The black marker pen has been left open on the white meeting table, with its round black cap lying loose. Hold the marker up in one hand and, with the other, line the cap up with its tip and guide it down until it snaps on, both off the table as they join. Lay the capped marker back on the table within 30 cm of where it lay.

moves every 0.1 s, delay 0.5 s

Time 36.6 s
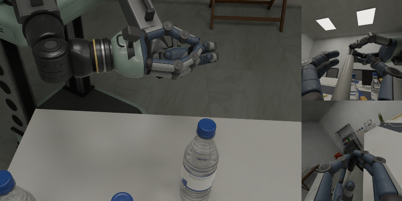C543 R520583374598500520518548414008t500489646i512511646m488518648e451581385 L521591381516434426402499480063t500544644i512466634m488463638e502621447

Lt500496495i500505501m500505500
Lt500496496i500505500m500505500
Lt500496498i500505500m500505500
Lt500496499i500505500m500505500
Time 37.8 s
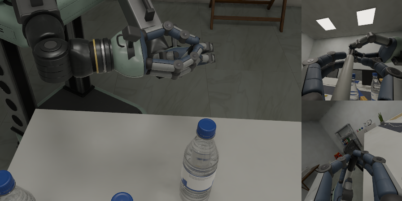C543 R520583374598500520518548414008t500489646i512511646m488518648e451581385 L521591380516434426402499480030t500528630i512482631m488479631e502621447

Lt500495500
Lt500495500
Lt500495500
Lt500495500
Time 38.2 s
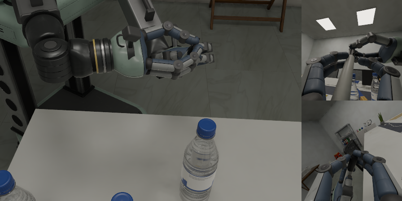C543 R520583374598500520517548414008t500489646i512511646m488518648e451581385 L521591381516434427402499480019t500522630i512486631m488484631e502621447

Lt500496500
Lt500496500
Lt500500499i500502499m500503499
Lt500497496i500505497m500506497
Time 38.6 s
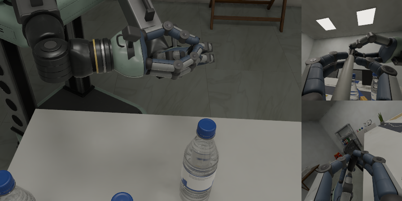C543 R520583374598500520518548414008t500489646i512511646m488518648e451581385 L521591381516434426402499480015t500516630i512485631m488483631e502621447

Lt500494495i500508496m500508496
Lt500493495
Li500507497m500507497
hold
hold
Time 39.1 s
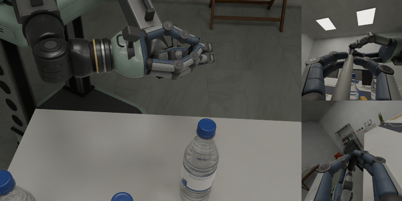C543 R520583374598500520518548414008t500489646i512511646m488518648e451581385 L521591381516434426402499480011t500512630i512485631m488483631e502621447

R501499500
R501498499
R501497499
R501497499
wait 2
Rt500500499i500498501m500498498
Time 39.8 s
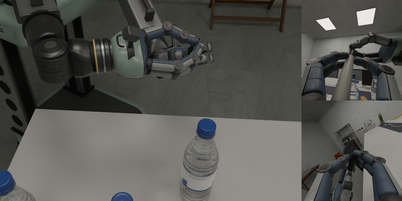C543 R520583374598500520518548414008t500489646i512511646m488518648e451581385 L521591381516434427402499480010t500512629i512486630m488485630e502621447

R500499500i500497501m500499499
Ri500496501
Rt500501500i500498500m500499499
Rt500501500i500500499m500499500
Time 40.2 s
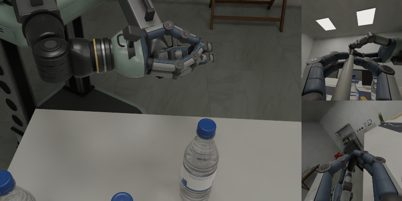C543 R521582373598500520518548414008t500489646i512511646m488518648e451580384 L521590380516434427402500480010t500512629i512486630m488485631e502621446

Rt500499500i500503499m500501500
Rt500497500i500505499m500503500
Rt500494500i500508500m500505500
Rt500489500i500513500m500510500
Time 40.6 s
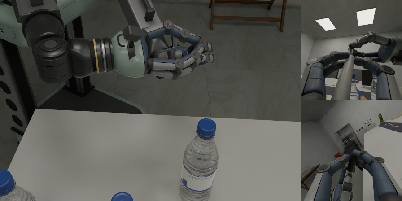C543 R521582373598500520518548414009t500487645i512509648m488518647e451580384 L521590380516434427402500480009t500512629i512486630m488485631e502621446

Ri500510500m500505500
Rm500501499
Rm500497499
hold
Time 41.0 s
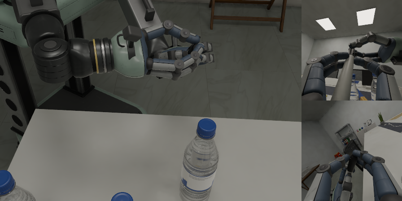C543 R521582373598500520518548414011t500486646i512511647m488519647e451580384 L521590380516434427402499480009t500512629i512486630m488485631e502621446

R500499501501500500500
R500501502505500500500
R500503503510501499500
R500506504516502499500
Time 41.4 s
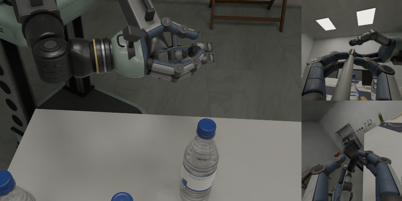C543 R521582373598500520518548414030t500476646i512522647m488526647e451580384 L521590380516434427402500480009t500512629i512486630m488485631e502621446

R500507504519503499500
R499506504519503499500
R499505503516502499500
hold
R500501502504501500500
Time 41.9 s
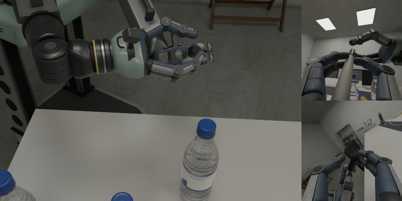C543 R520583374598498520517554418030t500476646i512523647m488523647e451582385 L521590380516434427402500480009t500512629i512486630m488485631e502621446

hold
hold
hold
R501496497
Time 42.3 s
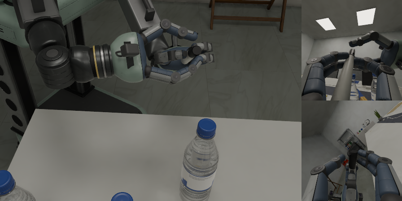C543 R520585375599493516516570430030t500476646i512523647m488523647e450586388 L521590380516434427402500480009t500512629i512486630m488485631e502621446

R501493494
R501489490
R501486487
R501482485
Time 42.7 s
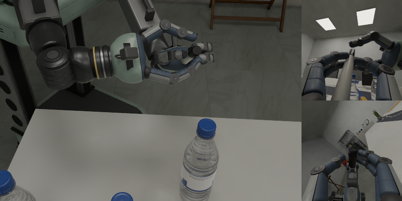C543 R520585375599493515515571431030t500476646i512523647m488523647e450586389 L521590380516434427402500480009t500512629i512486630m488485631e502621446

R501481486
R500481492
R500483500
R499486506
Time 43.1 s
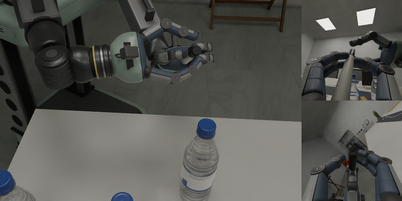C543 R520583373599493515515571431030t500476646i512523647m488523647e450585387 L521590380516434427402500480009t500512629i512486630m488485631e502621446

R500490508
hold
R500498503
R500499501
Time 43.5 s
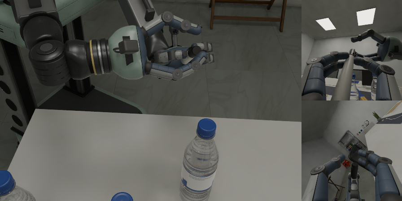C543 R520577368599493515515571431030t500476646i512523647m488523647e451579382 L521590380516434427402500480009t500512629i512486630m488485631e502621446

hold
hold
R501500502497498502500
R501501504495496503500
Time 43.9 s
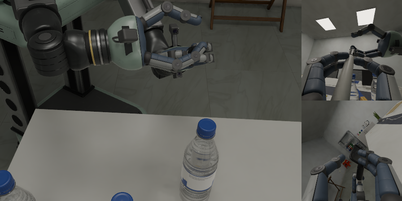C543 R520574370599493515515571431030t500476646i512523647m488523647e451577384 L521590380516434427402500480009t500512629i512486630m488485631e502621446

R501501505495496503500
R501501505
R500501505
R500500506
R500501506
R500501506
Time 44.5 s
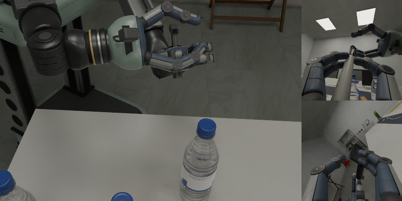C543 R520575371598495517515570430030t500476646i512523647m488523647e451577384 L521590380516434427402500480009t500512629i512486630m488485631e502621446

hold
hold
hold
R500502504
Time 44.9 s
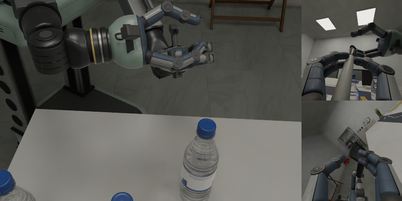C543 R520575372598497519516568428030t500476646i512523647m488523646e451576384 L521591380516434426402499480009t500512629i512486630m488485631e502621446

R500504506
R500505507
R501506507
R501505506
Rm500498500
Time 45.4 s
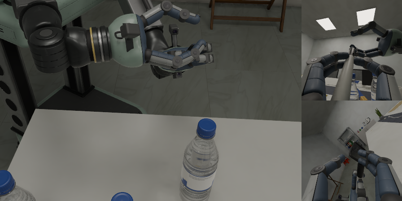C543 R520575373598497519516568428030t500476646i512523647m488523647e451576385 L521591381516434427402499480010t500512629i512486630m488485631e502621447

hold
hold
R500504506 Lt500494497m500508496
R500506508m500497500
